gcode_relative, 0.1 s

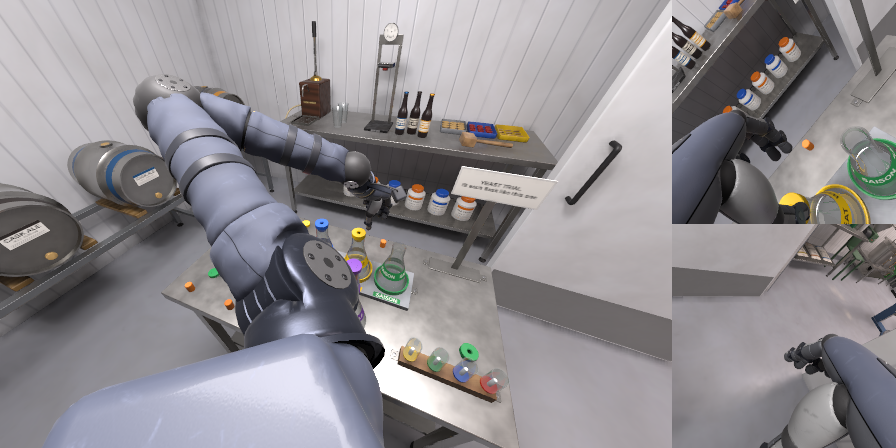R 516 -82 444, 0 0 -100, 100 0 0, 96, tips 15 -12 123, 21 106 124, 4 106 125, -13 107 122, -28 104 102. L 315 528 280, 0 1 -100, -83 -56 -1, 52, tips 15 -13 124, 24 -80 125, 6 -81 125, -10 -40 66, -21 -39 60. Head 75 41. Camera 73 82 694, 20 73 -66, 96 -27 0

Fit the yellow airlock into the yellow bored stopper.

T2 G91 G1 X3.4 Y-6.4 Z2.2 A-0.2 B0.1 C-4.1 S52.4
